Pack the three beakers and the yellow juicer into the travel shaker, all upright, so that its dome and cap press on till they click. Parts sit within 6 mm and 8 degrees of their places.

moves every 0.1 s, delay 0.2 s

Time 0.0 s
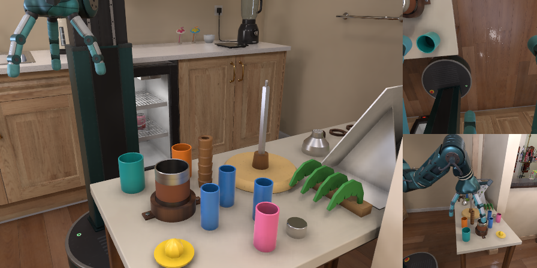C521 R430527412499599490400500508148t500416653i573542653m427542653e420496480

hold
B504500503
B513500509
B526500518
B539501527
R505503496 B550502535
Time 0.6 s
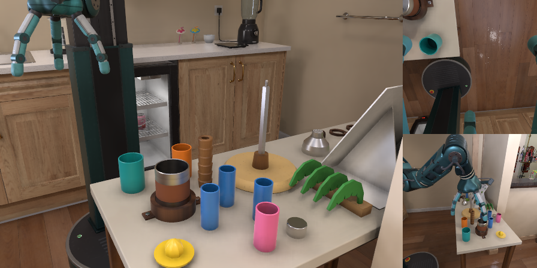C521 R434526410500599489400500507148t500416653i573542653m427542653e422496478

B558502540
B562502541
R501500500 B564502543
B562503543
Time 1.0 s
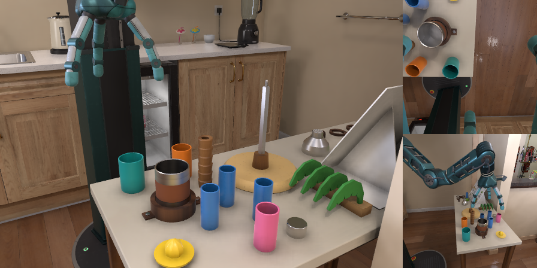C521 R464527395500599490400500496148t500416653i573542653m427542653e442496463

B557502540
B549502533
B540501526
B528501518
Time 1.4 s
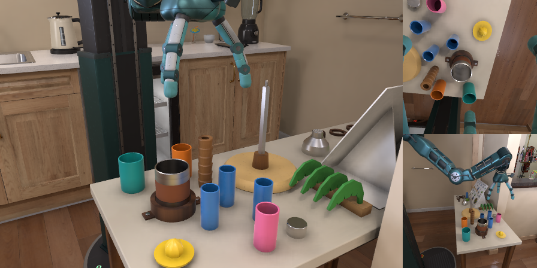C521 R504527380501600490402500483148t500416653i573542653m427542653e476496443

B514500509
R495497503
hold
hold
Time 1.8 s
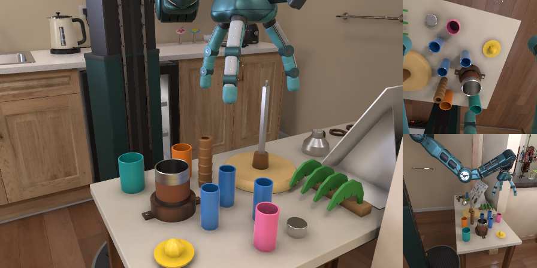C521 R516527377501600490402499479148t500416653i573542653m427542653e485496439

hold
R503502498
hold
hold
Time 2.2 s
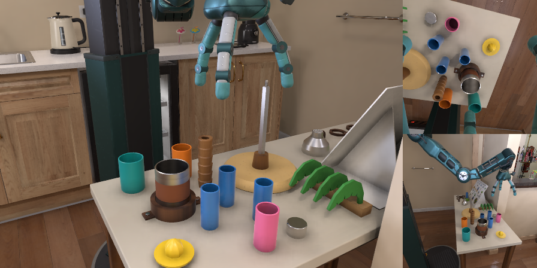C521 R514527378502599490402500479148t500416653i573542653m427542653e484496440

hold
hold
R500501500
R503505499501503500500t500506500i495497500m505497500
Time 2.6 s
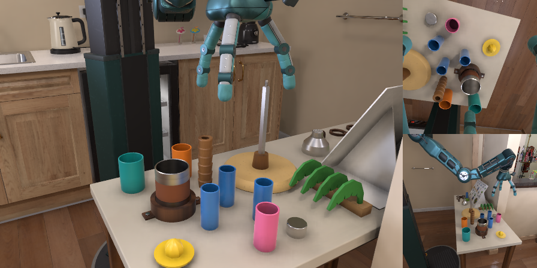C521 R514527378502599490402500479148t500416653i573542653m427542653e485496439

R505510499501507499500t500512500i490494500m510494500
R507515499501511499500t500511500i490494500m510494500
R508520500502515499500t500509500i491495500m509495500
R510523499502518498500t500506500i491495500m509495500
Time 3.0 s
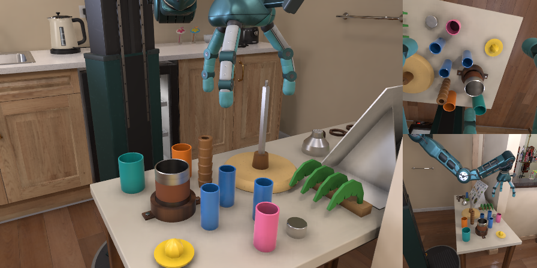C521 R516531377502600491401501489130t500427653i563537653m437537653e485497441

R511526499502519498500t500505500i491495500m509495500
R511526499501519499500t500505500i491495500m509495500
R511526499501519500500t500507500i491495500m509495500
R511525499501518499500t500508500i490494500m510494500
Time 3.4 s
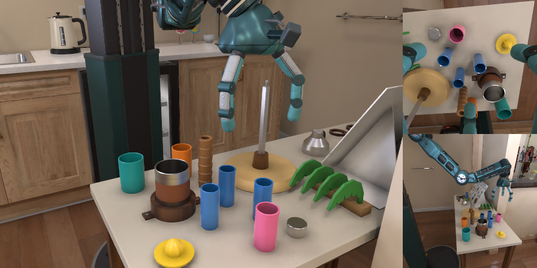C521 R520540377502600494401503513111t500434653i554531653m446531653e486500444

R510526499502518499500t500508500i490494500m510494500
R510526500502519500500t500508500i490494500m510494500
R511526500501519500500t500508500i490494500m510494500
R510527500501519500500t500508500i495497500m505497500
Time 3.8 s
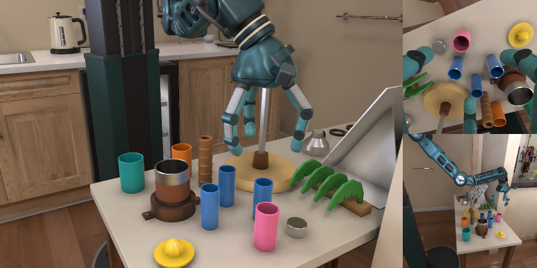C521 R524551377501600497408503540087t500443653i542524653m458524653e488503448

R510528499501519501500t500510500i496498500m504498500
R509528500501518501500t500504499i498499499m502499499
R508526500500516500500t500507499i488493497m512493497
R505523500500511499500t500502500i499500500m501500500
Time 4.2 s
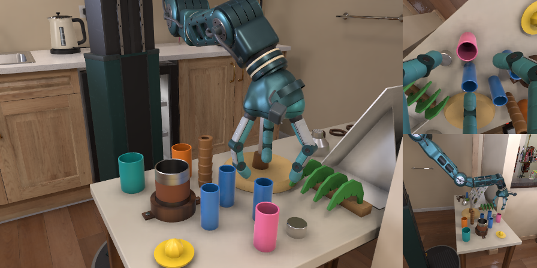C521 R529563377500600499423500564068t500454653i535520653m465520653e492505450

R503519500500507500500t500505500
R501511500500503500500
hold
hold
